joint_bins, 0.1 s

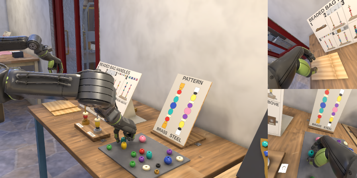R joints 93 56 -123 107 36 -45 111, 528 -251 29, 11 29 -95, 92 -38 -1, 21, tips 15 22 125, 15 72 125, 6 44 74, -10 40 66, -21 39 60. L joints 102 67 -96 108 66 -70 55, 522 331 208, 1 0 -100, -99 -17 -1, 25, tips 15 -27 125, 23 -67 125, 6 -66 126, -10 -40 66, -21 -39 60. Torso joints 377. Base. Camera -145 -1018 547, 66 70 -27, 73 -69 2

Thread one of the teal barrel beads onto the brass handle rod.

128 128 128 128 128 128 128 51 128 130 128 128 126 128 128 128 128 128 128 128 128 128 128 128 128 128 128 128 128 128 66 128 128 128 128 128 128 128 128 128 128 128 128 128 128 128 128 128 128 128
